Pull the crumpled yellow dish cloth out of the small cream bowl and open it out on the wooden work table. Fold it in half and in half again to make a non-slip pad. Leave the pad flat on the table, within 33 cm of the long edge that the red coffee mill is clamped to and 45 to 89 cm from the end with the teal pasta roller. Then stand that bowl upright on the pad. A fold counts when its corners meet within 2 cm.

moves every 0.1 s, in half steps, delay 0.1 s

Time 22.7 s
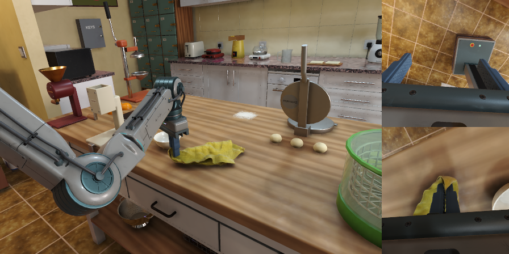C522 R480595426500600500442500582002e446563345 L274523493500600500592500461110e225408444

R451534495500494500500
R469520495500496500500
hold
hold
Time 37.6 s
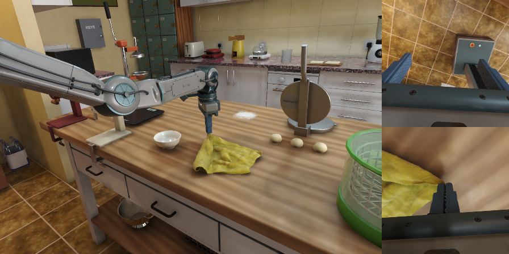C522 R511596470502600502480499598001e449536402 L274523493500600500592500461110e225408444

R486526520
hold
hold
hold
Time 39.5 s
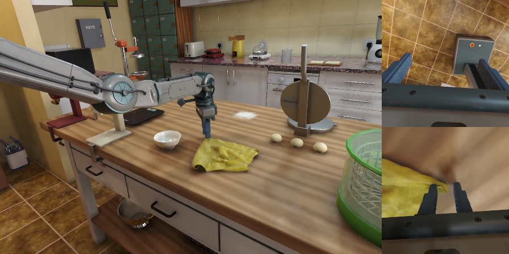C522 R509600474503600504480497598026e447535405 L274523493500600500592500461110e225408444

R491464515500502500500
R496440500502510500500
R501430468502532500500
R506430437504556502500
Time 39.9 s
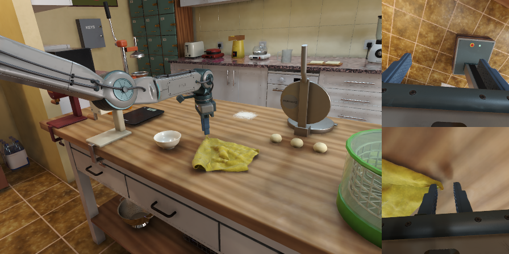C522 R509596476503600504481497598026e446534406 L274523493500600500592500461110e225408444

R509434413506574501500
R512436400506582503500
R514438396506586503500
R514438396504588504500
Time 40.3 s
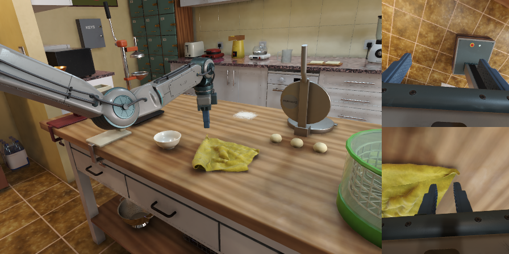C522 R510585465505600505516494598026e449543393 L274523493500600500592500461110e225408444

R514438396504588504500
R512438396504588504500
R513438394506586503500
R513438394506586501500
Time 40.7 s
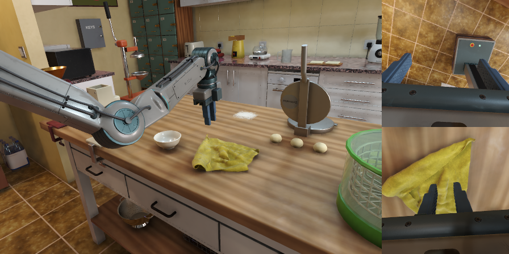C522 R512576449506600506561492579026e456546376 L274523493500600500592500461110e225408444

R513438394506586503500
R511438394506588503500
R512438396504586504500
R510440402504582504500
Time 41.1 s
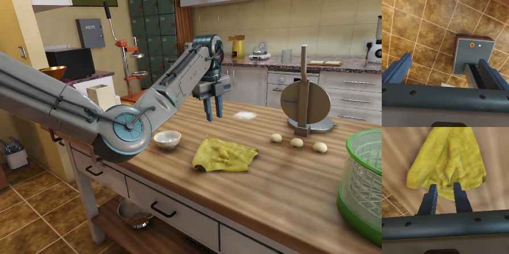C522 R515566432508599506591490541026e463543358 L274522493500600500592500461110e225408444

R508450421504566502500
R506462441504550502500
R503476466502530502500
R500488482
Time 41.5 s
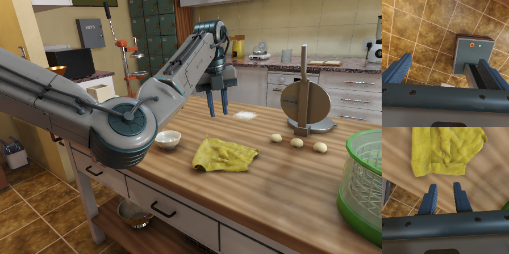C522 R517558418510599505600490502026e469535342 L274522492500600500592500461110e225408444

hold
hold
hold
hold
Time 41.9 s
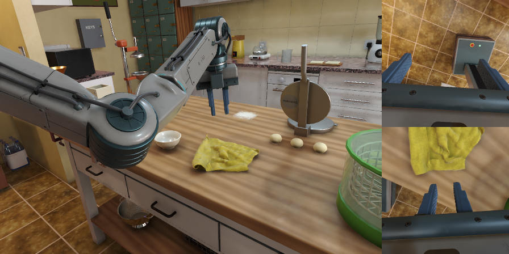C522 R517557416509599505599491495026e470534339 L274523493500600500592500461110e226408444

R506508495500510500500
R515524492500524502500
R531550489500546504500
R545572485501564508500
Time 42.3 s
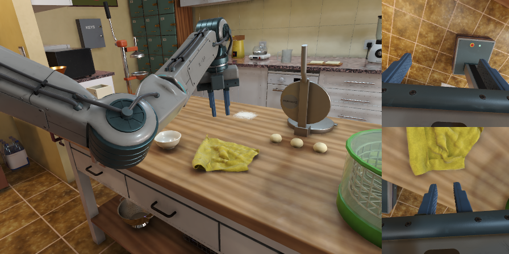C522 R518558415509599504599491490026e470534340 L274522493500600500592500461110e225408444

R556588480499576508500
R560596478499582510500
R560596478499584508500
R556592480499582508500
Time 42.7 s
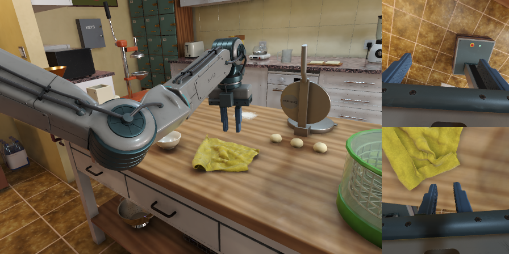C522 R526572413505600501588496454026e468537344 L274523493500600500592500461110e225408444

R545576483501568506500
R533554489500550504500
R519530492500530502500
hold
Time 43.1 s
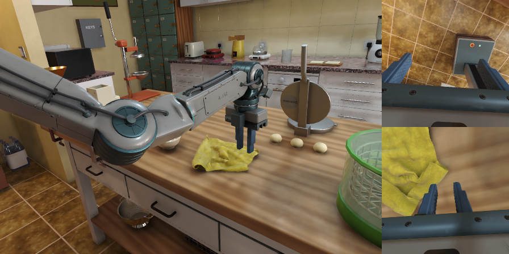C522 R535585410501600500563500422026e467539350 L274523493500600500592500461110e225408444

hold
hold
hold
hold
R488498501500492500500
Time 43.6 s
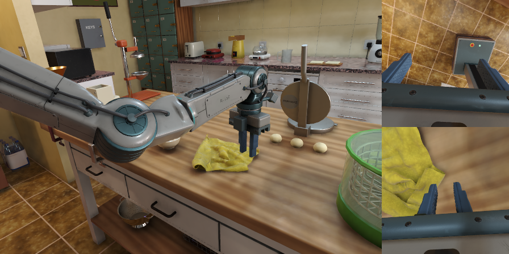C522 R536587410500600500558500418026e467539352 L274522493500600500592500461110e225408444

R472498503500482500500
R448500503500464500500
R428500505500450500500
R412500507500438500500
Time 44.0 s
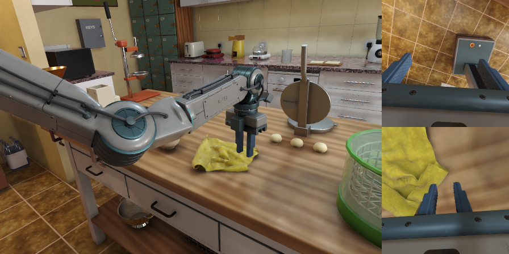C522 R533588410500600500565500424026e466540349 L274523493500600500592500461110e225408444

R404500510500430500500
R402500508500430500500
R406502510500432502500
R422500508500446502500
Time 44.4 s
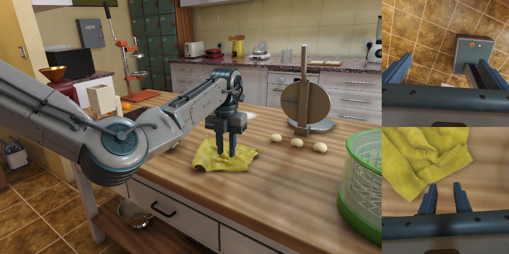C522 R519588412501600500588499452026e463544341 L274522492500600500592500461110e225408444

R442500506500460502500
R466498501500476500500
R484498500
hold
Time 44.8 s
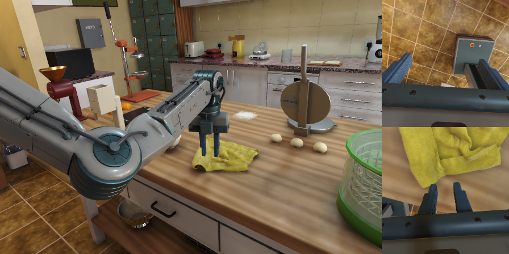C522 R508588413500600500597500476026e461547337 L274523493500600500592500461110e226408444

hold
hold
R498508498500496500500
R498520498500490502500
R500538498500480502500
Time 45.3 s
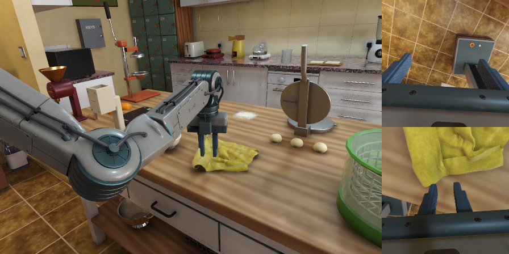C522 R508589413501600500598499479026e461547337 L274523493500600500592500461110e225408444

R500550500502474502500
R500552500502476500500
R500544500502482500500
R500534500
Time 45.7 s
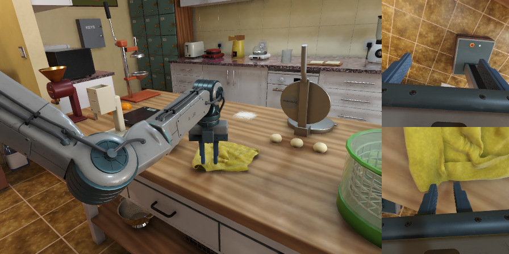C522 R508596413499600500600501490026e459550338 L274523493500600500592500461110e225408444

R498526498
R498516498
R498506498
hold
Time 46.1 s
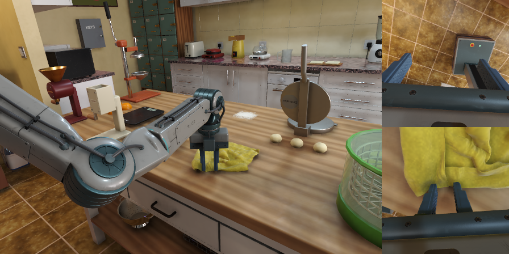C522 R508602413499600501600501495026e457552338 L274523493500600500592500461110e225408444

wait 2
R498496498500500500490
R498496498500500500490
R498496498500500500490
hold
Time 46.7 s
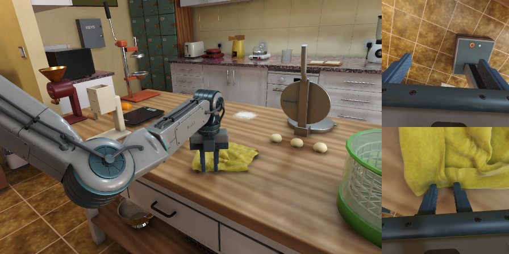C522 R508602413499600501600501495024e457552338 L274523493500600500592500461110e225408444

R500498498500500500492
R500498498500500500492
R500498498500500500493
hold
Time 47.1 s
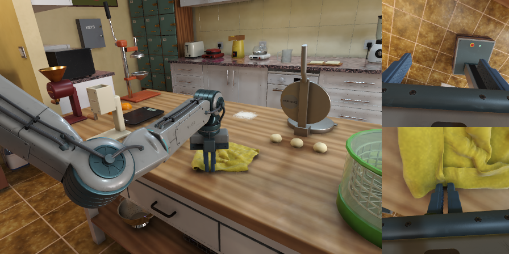C522 R508602413499600500600501495007e457552338 L274523493500600500592500461110e225408444

hold
R498496500500500500495
hold
hold
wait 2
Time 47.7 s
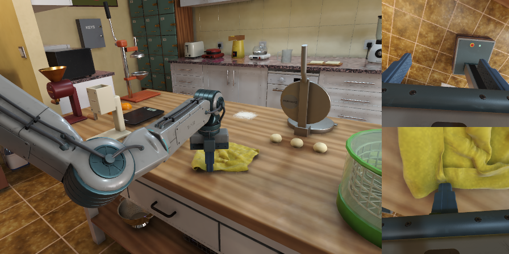C522 R508602414499600500600501495000e457552339 L274523493500600500592500461110e225408444

R498488498500500498526
R498478498
R498470498500498498500
R498468498500498498500
R498476498
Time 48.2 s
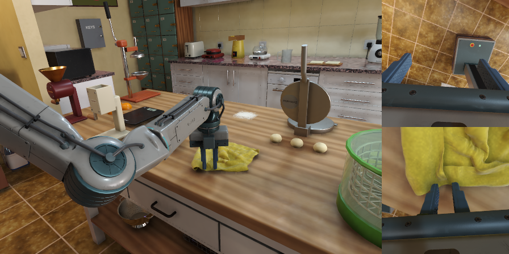C522 R508599413500600500600500495026e457551338 L274523493500600500592500461110e225408444

hold
hold
hold
R498508498
R498520496
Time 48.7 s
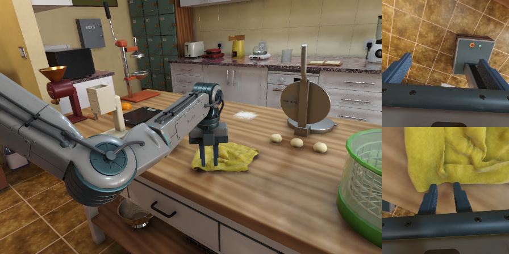C522 R508597413501600500600499496026e458550338 L274523493500600500592500461110e225408444

R498528496
R498528496
R500520498
hold
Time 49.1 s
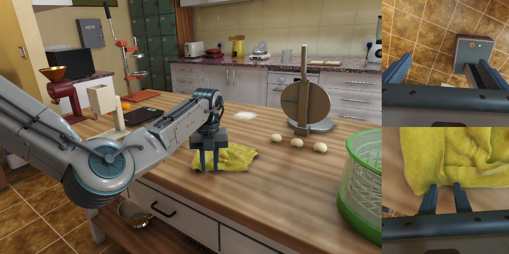C522 R508602413500600500600500496026e457552338 L274523493500600500592500461110e225408444

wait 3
R498496498500500500490
R498496498500500500490
R498496498500500500490
hold
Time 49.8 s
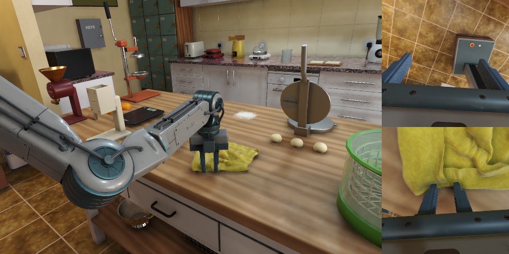C522 R508603413500600500600500496026e457552338 L274523493500600500592500461110e225408444

R498498498500500500492
R498498498500500500492
R498498498500500500495
hold
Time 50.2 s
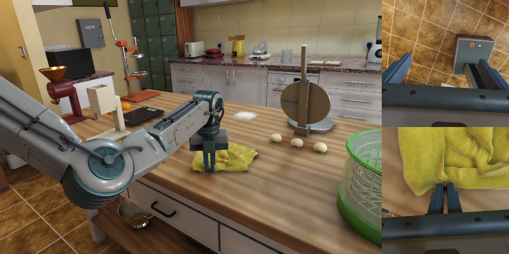C522 R508603413500600500600500496006e457552338 L274523493500600500592500461110e225408444

hold
hold
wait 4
R496488498
R494478501
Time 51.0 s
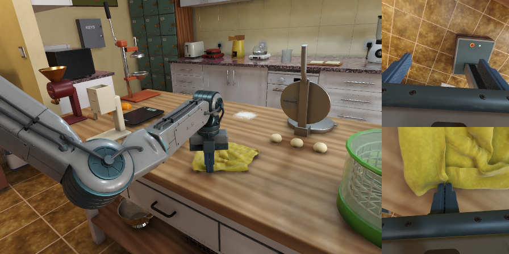C522 R508603413500600500600500496000e457552338 L274523493500600500592500461110e225408444

R490462501500502500500
R488450501
R486450501
R488458501500500502500
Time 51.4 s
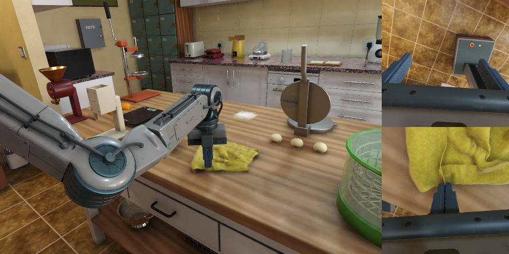C522 R507597413500600500600500495000e458551337 L274523493500600500592500461110e225408444

R492474499
hold
hold
hold
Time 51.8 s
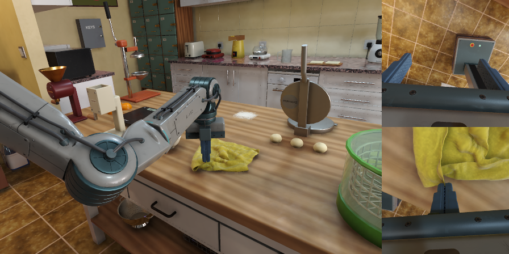C522 R506593414500600500600500495000e459549337 L274523493500600500592500461110e225408444

R488488501500504500500
R475478507500508500500
R453464513500514498500
R434460519500518498500
R416476523500522500500
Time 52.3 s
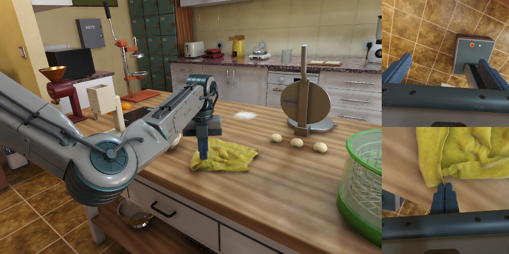C522 R503591415500600500600500491000e459549336 L274523493500600500592500461110e225408444

R406500526500524500500
R406524528500526500500
R412538525500524500500
R426544522500520502500
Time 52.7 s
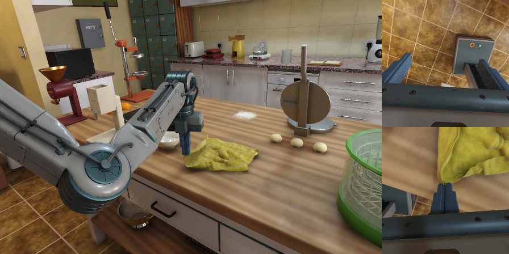C522 R489589419501600500598499479000e454554337 L274523493500600500592500461110e226408444

R439546516500514502500
R455542513
R469536507502506500500
R480524504
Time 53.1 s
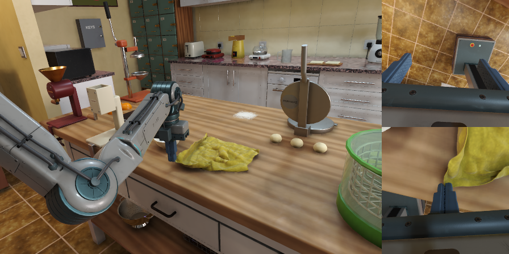C522 R478597422500600500595500469000e446562340 L274523493500600500592500461110e226408444

hold
hold
R500498498500500500500
hold
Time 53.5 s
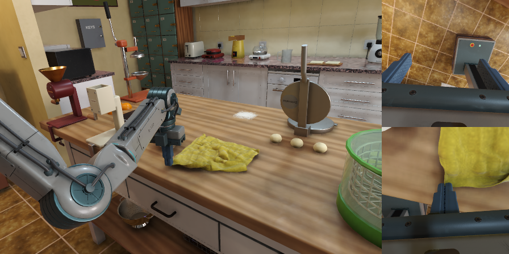C522 R476600423500600500595500468000e444564340 L274523493500600500592500461110e225408444

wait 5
R500496498500500500526
hold
hold
hold
hold
